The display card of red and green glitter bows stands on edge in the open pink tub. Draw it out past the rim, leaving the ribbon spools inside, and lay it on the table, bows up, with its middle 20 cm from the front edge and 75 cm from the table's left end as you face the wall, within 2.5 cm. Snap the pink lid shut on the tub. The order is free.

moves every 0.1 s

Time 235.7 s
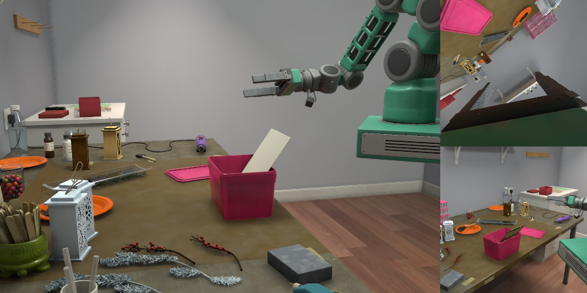C510 R522518597403507478517458411110e629452579

R500500500500500500460
R491501485505494497460
R476504461513485492460
R466506443519478488460
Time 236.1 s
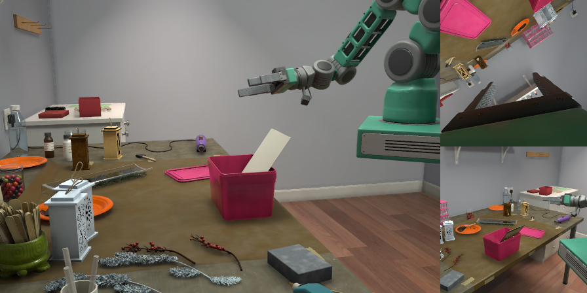C510 R517519588407516467526467409092e628450577

R463507437521475487463
R464507438522474487500
R464507439522475487500
R465506440522475486500
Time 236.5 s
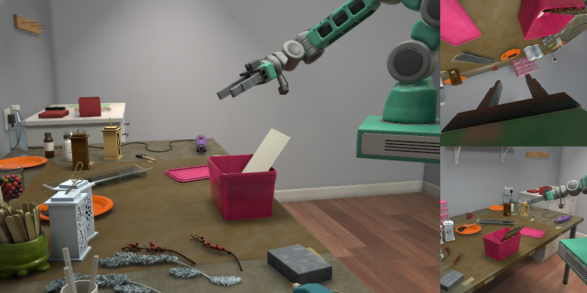C510 R502522563427544447553486416060e621446575

R466506441522475486500
R474505455517481489500
R486503476
R497500494502498499500
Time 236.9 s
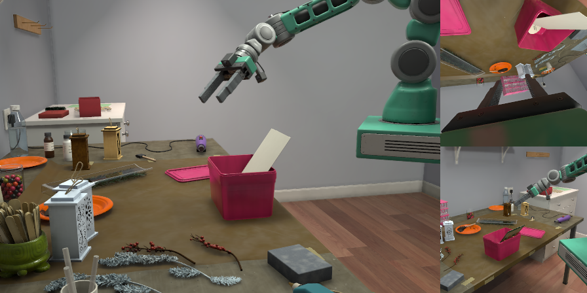C510 R494523548446562443568493427060e610446574

hold
hold
hold
hold
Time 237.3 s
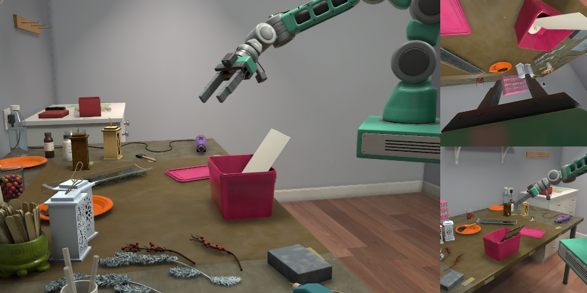C510 R494523548445561443568493427060e610446574

R504505481514489510464
R508511463527479520500
R511514450536473525500
R510514453536473525500
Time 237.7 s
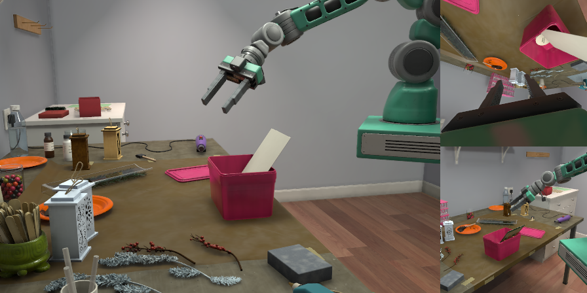C510 R497527534444566451581534453051e615445569

R509514455537472524500
R510515455537471522500
R510515456538470521500
R509515457538470519500
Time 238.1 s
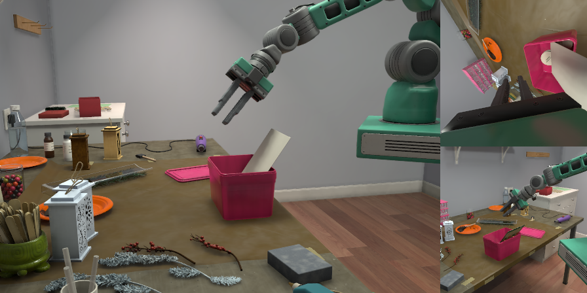C510 R500533517440571462572568513024e622445563

R509516459538469518500
R509516460538469516500
R510517462539468515500
R510518464539469513500
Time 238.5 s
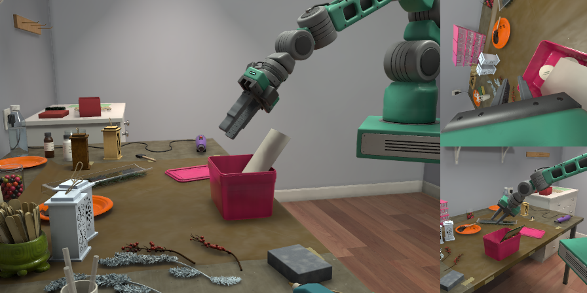C510 R504540501438574474539557572024e620446557

R510521467539468512500
R510524469539467510500
R511529473539467508500
R511531478536470507500
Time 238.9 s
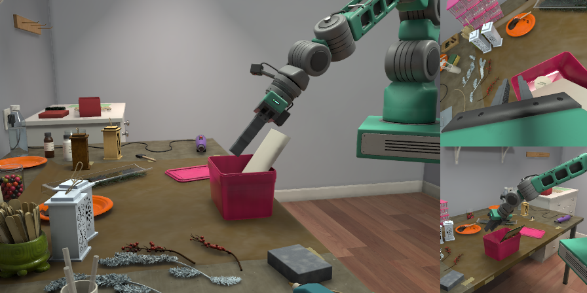C510 R508550489437577487494512599024e615450547

R508522487524480504500
R503509495510491502500
Re501506500
R501501500
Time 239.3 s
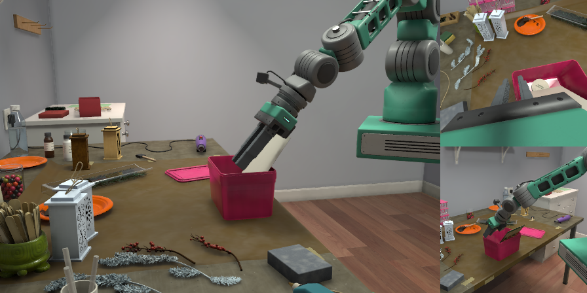C510 R509554487436577490481496598024e613453542

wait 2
R500500501
hold
R500501500
R500508500
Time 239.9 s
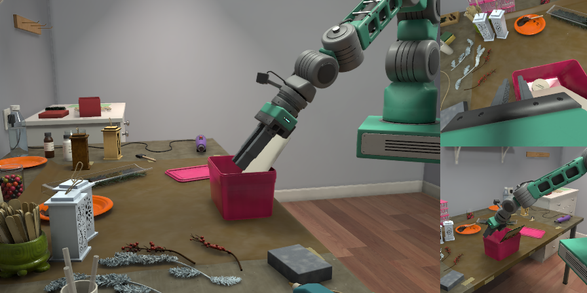C510 R510555487436577490481497598024e613453542

R500517500
R500522500
R500521500500500500476
R500512500
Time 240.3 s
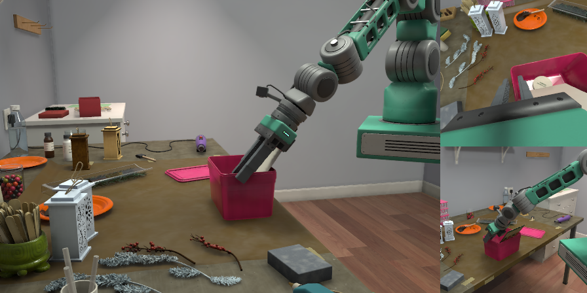C510 R510563487437577490481497598024e611456540

R500505500
hold
hold
hold
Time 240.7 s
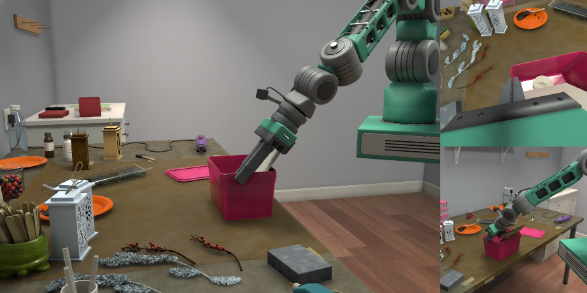C510 R509563487436577490481496598003e611456540

R501500501
R506500503500496500500
R511499507500491500500
R516499511499487500500e513491523
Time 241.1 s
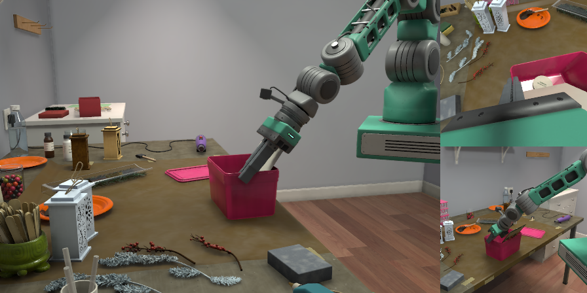C510 R512563489437577486473496596002e612455542

R518499514499485500500e516491525
R520500515500484500500e516492525
R519500515499484500500
R517500514500486499500
